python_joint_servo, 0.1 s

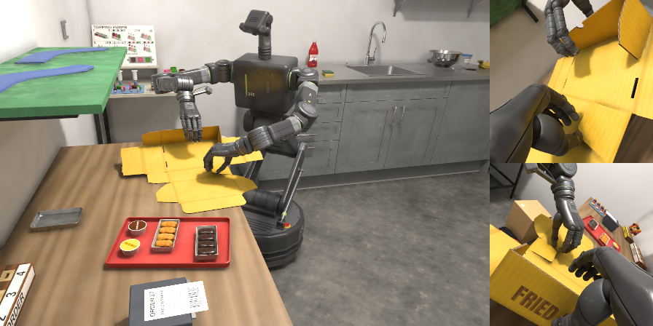R joints 91 36 -76 95 75 -55 13, 589 -57 103, 11 11 -99, 69 71 15, 74, tips 14 -3 124, 21 86 125, 4 86 125, -12 87 122, -28 89 109. L joints 82 17 -60 36 116 -71 -76, 671 77 32, 6 -36 -93, -15 92 -36, 15, tips 15 -32 125, 21 -62 126, 4 -62 125, -12 -62 122, -28 -65 110. Torso joints 189. Base. Camera 1689 670 595, -82 -38 -42, -43 90 2
right.servo_j([1.589, 0.634, -1.319, 1.650, 1.306, -0.965, 0.230])
right.gripper.move(0.074)
right.move_thumb(0.014, -0.003, 0.124)
right.move_index(0.021, 0.086, 0.125)
right.move_middle(0.004, 0.086, 0.125)
right.move_ring(-0.012, 0.087, 0.122)
right.move_little(-0.028, 0.089, 0.109)
left.servo_j([1.434, 0.303, -1.045, 0.632, 2.032, -1.234, -1.327])
left.gripper.move(0.015)
left.move_thumb(0.015, -0.032, 0.125)
left.move_index(0.021, -0.062, 0.126)
left.move_middle(0.004, -0.062, 0.125)
left.move_ring(-0.012, -0.062, 0.122)
left.move_little(-0.028, -0.065, 0.110)
torso.move(0.189)
base.move(0.000, 0.000, 0.000)

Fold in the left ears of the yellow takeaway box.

right.servo_j([1.633, 0.588, -1.317, 1.623, 1.251, -0.973, 0.330])
right.gripper.move(0.060)
right.move_thumb(0.016, 0.006, 0.125)
right.move_index(0.021, 0.087, 0.125)
right.move_little(-0.027, 0.089, 0.109)
left.servo_j([1.418, 0.294, -1.045, 0.613, 2.031, -1.227, -1.347])
left.gripper.move(0.029)
left.move_thumb(0.011, -0.018, 0.126)
left.move_little(-0.028, -0.064, 0.110)
